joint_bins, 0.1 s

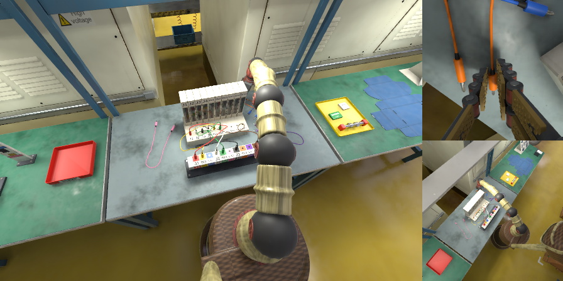R joints 19 69 13 32 10 67 -77, 833 -230 36, 3 15 -99, -81 59 6, 12. Torso joints 246. Base. Camera 50 171 922, 50 -12 -86, -23 -97 0

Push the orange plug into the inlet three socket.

129 120 130 133 131 128 126 14 128 128 128 128
